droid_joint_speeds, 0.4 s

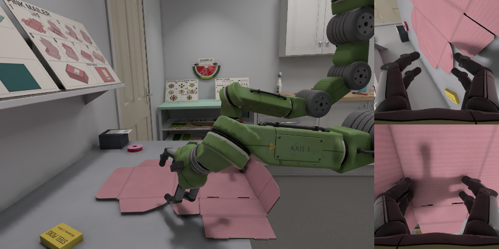R joints -17 -3 49 59 40 -122 54, 533 -69 882, 12 1 -99, 99 8 12, 100, tips 18 -58 147, 18 58 147, -18 58 147, -18 -61 146. L joints 17 17 22 61 79 -93 -51, 681 180 953, 52 -64 -57, -21 55 -81, 67, tips 18 42 147, 18 -41 147, -18 -42 146, -18 42 147. Torso joints 762. Base. Camera 587 725 1215, 9 -97 -22, -100 -8 -4

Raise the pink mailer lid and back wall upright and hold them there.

[-0.03, -0.18, -0.02, 0.27, -0.20, 0.26, -0.13, 0.21, 0.000, 0.000, 0.000, 0.000, 0.000, 0.000, 0.000, 0.000, 0.000, 0.000, 0.006, 0.000, 0.14, 0.34, -0.48, -0.51, 0.53, 0.56, -0.81, 0.47, 0.000, 0.000, 0.000, 0.000, 0.000, 0.000, 0.000, 0.000, 0.000, 0.000, 0.000, 0.000, 0.000, 0.000, 0.000, 0.000]
